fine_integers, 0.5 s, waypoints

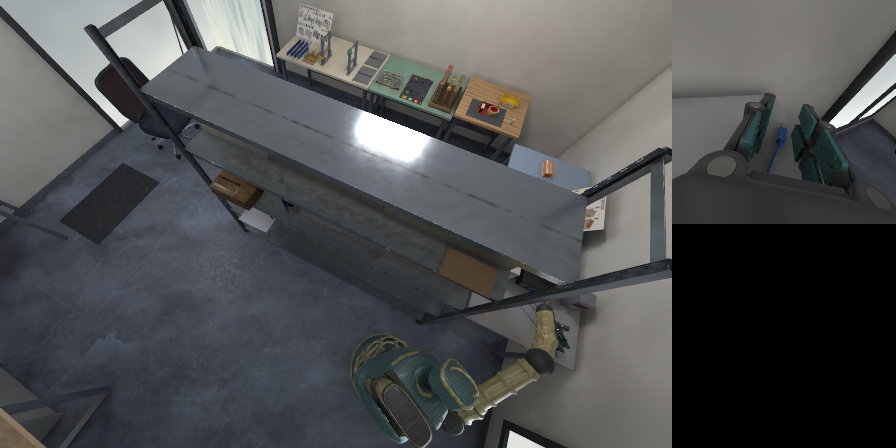R 877 -416 75, -19 -92 -33, -98 18 7, 34. Base. Camera -221 441 1776, 26 33 -91, 80 -60 2
87704,-41627,7547,13193,-15093,8568,3415,0,0,0

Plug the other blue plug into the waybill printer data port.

86718,-41627,7091,12081,-16375,8284,3415,-2,0,1
